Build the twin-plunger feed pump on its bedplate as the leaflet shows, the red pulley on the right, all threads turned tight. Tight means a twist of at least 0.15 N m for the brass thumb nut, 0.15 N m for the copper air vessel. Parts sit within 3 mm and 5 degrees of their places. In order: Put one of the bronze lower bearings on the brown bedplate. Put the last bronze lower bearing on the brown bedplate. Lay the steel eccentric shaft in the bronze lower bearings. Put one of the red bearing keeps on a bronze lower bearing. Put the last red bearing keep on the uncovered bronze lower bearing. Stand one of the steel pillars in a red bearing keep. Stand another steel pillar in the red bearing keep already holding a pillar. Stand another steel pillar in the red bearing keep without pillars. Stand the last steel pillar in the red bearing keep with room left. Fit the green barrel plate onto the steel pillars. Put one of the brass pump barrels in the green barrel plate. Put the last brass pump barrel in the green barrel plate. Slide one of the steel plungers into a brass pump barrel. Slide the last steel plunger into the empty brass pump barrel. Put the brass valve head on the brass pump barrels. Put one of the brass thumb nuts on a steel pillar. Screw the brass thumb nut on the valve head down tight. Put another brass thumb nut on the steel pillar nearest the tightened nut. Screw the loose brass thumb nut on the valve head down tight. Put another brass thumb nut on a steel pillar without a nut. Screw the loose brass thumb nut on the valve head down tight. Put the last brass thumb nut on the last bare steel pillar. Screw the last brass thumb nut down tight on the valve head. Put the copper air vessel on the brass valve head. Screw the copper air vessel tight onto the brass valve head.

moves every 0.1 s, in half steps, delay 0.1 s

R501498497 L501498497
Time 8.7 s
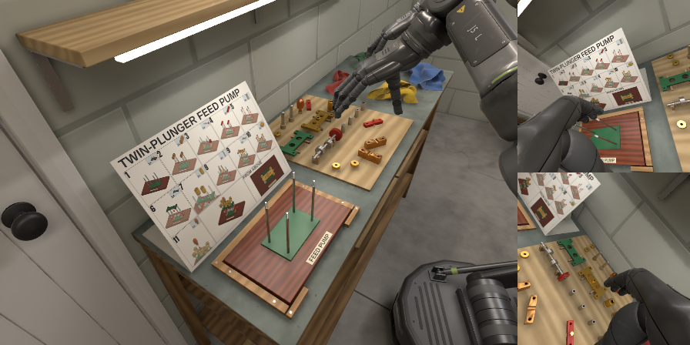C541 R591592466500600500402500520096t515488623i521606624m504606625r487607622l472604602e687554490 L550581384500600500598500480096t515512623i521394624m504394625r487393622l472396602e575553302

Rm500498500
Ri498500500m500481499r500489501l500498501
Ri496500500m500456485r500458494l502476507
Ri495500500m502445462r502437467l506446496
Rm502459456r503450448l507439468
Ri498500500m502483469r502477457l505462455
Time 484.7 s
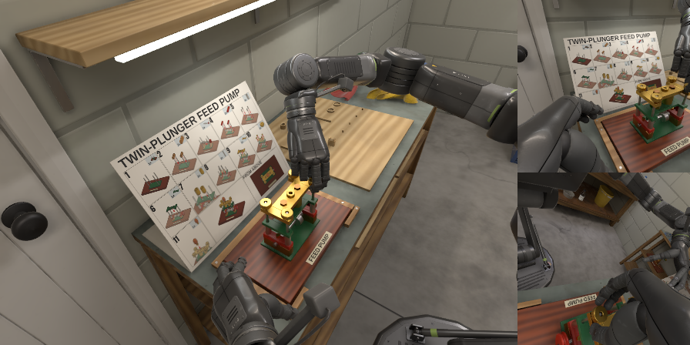C541 R522612367500600500516500401021t515529625i524564626m506565625r490540566l479539559e580580425 L494615307529579554573518434096t515512623i521394624m504394625r487393622l472396602e539597200

R504496501500508500500t500504499i499497499m500499500
R503498503500548500500t500509497i499495498m500498498r500501498l500500498e535490524
R501498501501590501500t500507498i499496499m500499499r500500497
R503496503501612501500t501507498i500495499m500498499l501500497
R503496500499614501500t502509498i499492498m500496499r500500497e571462535
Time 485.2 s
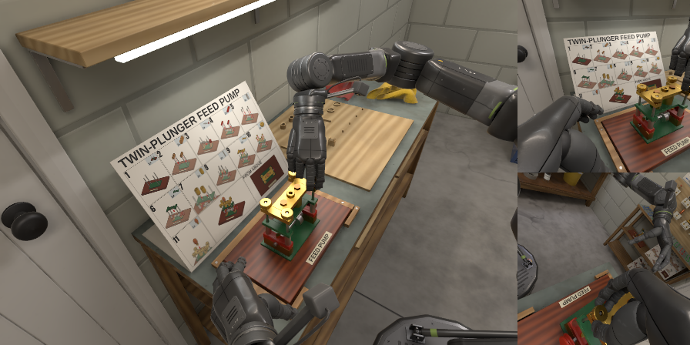C541 R522612367500600501469501405018t514531624i524563626m506564624r490540563l479540557e590577431 L494615307529579554573518434096t515512623i521394624m504394625r487393622l472396602e539597200

R501496501497608500500t502512497i499491498m500495499r500500497l501500498
R500496500499602501500m500494498r500500497l500500498
R501496501499600501500t502511497m500496499r500500497l500500498
R501498501500600500500t502509498i498494498m500497499l500500498e502458491
R501498501500602500500t502507498i498495498m500499499r500501497l500501498e485448478
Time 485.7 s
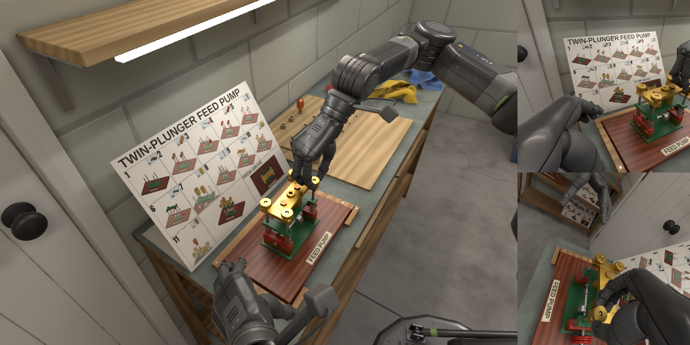C541 R522612367500600500412500453016t515531624i525562626m506563625r490540559l479540554e598570434 L494615307529579554573518434096t515512623i521394624m504394625r487393622l472396602e539597200

R500498500500606500500t502505499i498496499m500499500r500501499e466438463
R501498501500612500500t501503499i499496499m499500500r499502500
R501496501500622500500t501504499l500500501e429442432
R501498501500624500500r500501501
R501498501501626501500m501500500r500500501e417456410
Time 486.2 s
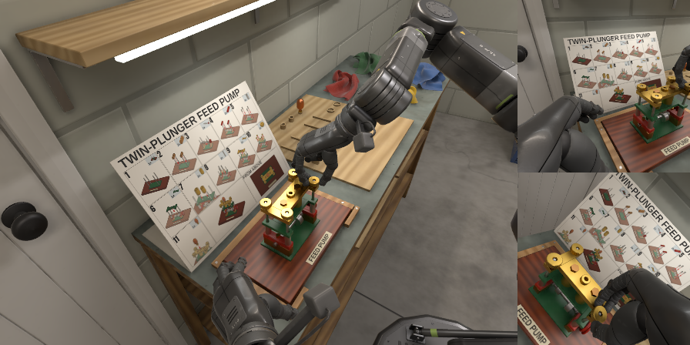C541 R522612367500600500414500551018t515529624i524563626m505563625r490542559l478541553e586555421 L494615307529579554573518434096t515512623i521394624m504394625r487393622l472396602e539597200

R503498500500628500500t501507499m501499500e424458403
R503498500501628499500e440440391
R503500500500628497500t502508498r500500499e454436384
R504498501501626499500t502506498e467440385
R503498503500626500500t502505499i499498499m500501500r500500501e469470409
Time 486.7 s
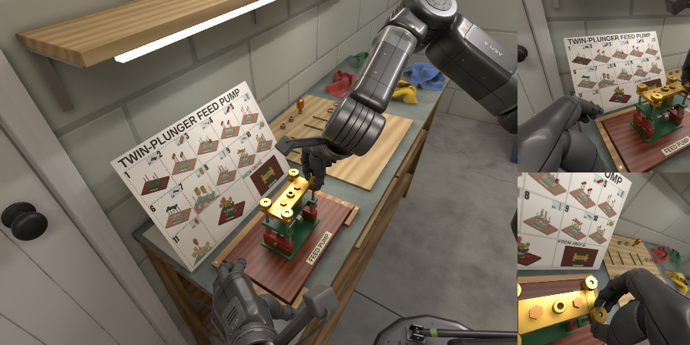C541 R522612367500600500501500600018t515529624i524562626m506563625r490542559l478540554e572542397 L494615306529579554573518434096t515512623i521394624m504394625r487393622l472396602e539597200

R501498501500604500500t502504499l500500501
R501498501497558500500t502506499
Rt502508498i500497499m500499499
Rt502510498i500495499m500497499r500500499l501500499
R504498501500500500500t502511497r500501498l501501498
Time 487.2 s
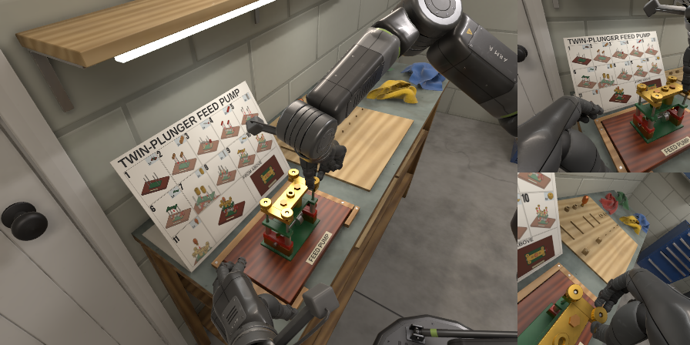C541 R522612367500600500546500589018t515529624i524562625m506563624r490542560l478540554e569541389 L494615307529579554573518434096t515512623i521394624m504394625r487393622l472396602e539597200

Rt502512497i499495499r500501497
Rt502510498l500501498
R503500503t501507498i499497499m500499499
Rt500502500i500499500m500499500r500500501l500500501
R500502503t500499500i500501500m500501500
Rt500499500i500502500m500502500
R500502503500494500500t500499500i500502500m500503500
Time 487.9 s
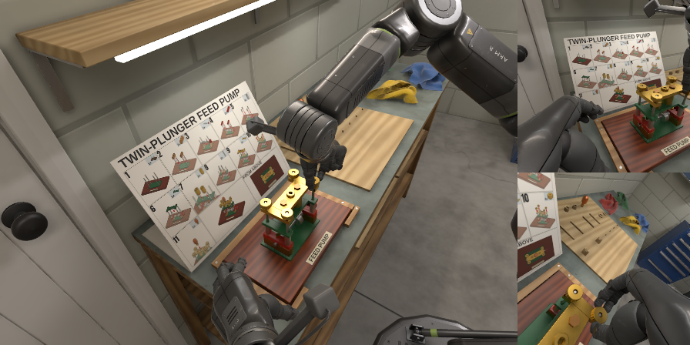C541 R522612367500600500546500589020t515528625i524562626m507563625r490542558l478542553e569542389 L494615307529579554573518434096t515512623i521394624m504394625r487393622l472396602e539597200

R501500501500458500500t500498500i500503500m500503500
R501498501500418500500t501497500i500503500m500503500e528480526
R503496500500392500500
R504496498499386501500t500499500i500503500r500499503l500500502
R504498498499386501500m500501501r500498503e551494569
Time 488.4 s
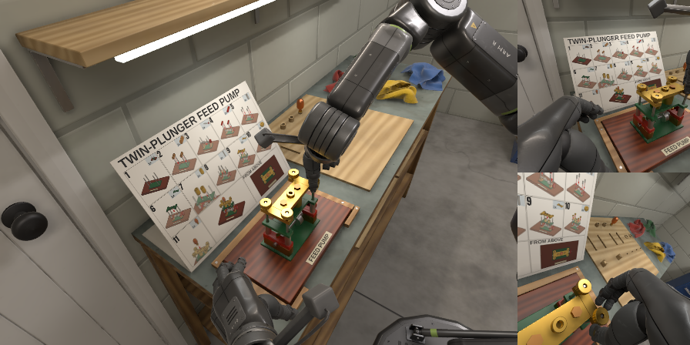C541 R522613367500600500495500600027t515525625i524566626m507567624r490542559l478542553e575538397 L494615307529579554573518434096t515512623i521394624m504394625r487393622l472396602e539597200

R503498500500386500500r500499503l501498503
R501496501501388501500r500500502l500499502
R503498500500386500500r500500502l500499502e566528591
R504498501499386501500r500500502l500500502
R504498501500386500500r500500502
